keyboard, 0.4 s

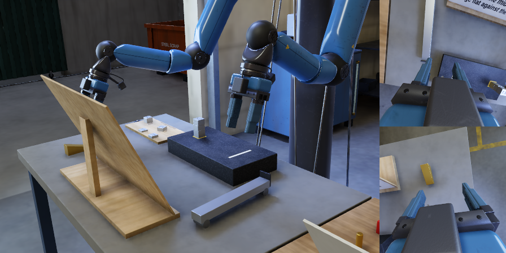R -374 390 1340, -38 88 -27, -59 -1 81, 94. L 110 331 966, -26 94 -21, -63 0 78, 54. Base. Camera 494, -2 32 95, 100 5 0

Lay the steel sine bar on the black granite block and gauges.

B 24 34 2.0
